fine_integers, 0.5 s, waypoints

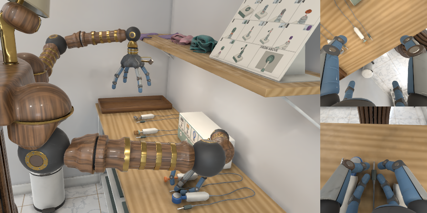R 622 -111 827, -64 9 -77, 64 62 -46, 36, tips 0 -29 179, 30 0 179, 2 27 178, -27 -2 178. L 638 451 1147, 0 0 -100, 0 -100 0, 195, tips 0 110 179, 110 0 179, 0 -110 179, -110 0 179. Base. Camera 27 -926 1559, 48 81 -34, 87 -49 5
62245,-11065,82683,-11116,-22004,2837,3600,0,-2898,17892,2970,2,17888,180,2662,17820,-2700,-213,17834,63782,45112,114748,31395,-8,-40,19540,0,10974,17884,10982,3,17879,-1,-10968,17887,-10977,2,17882,0,0,0

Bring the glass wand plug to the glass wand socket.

62101,-11031,82117,-11110,-21962,2833,1574,0,-1831,17607,1679,2,17418,3,1453,17435,-1471,-37,17453,63804,45115,114754,31404,-7,-47,19540,0,10974,17884,10982,3,17879,-2,-10968,17887,-10977,3,17882,2,6,-2
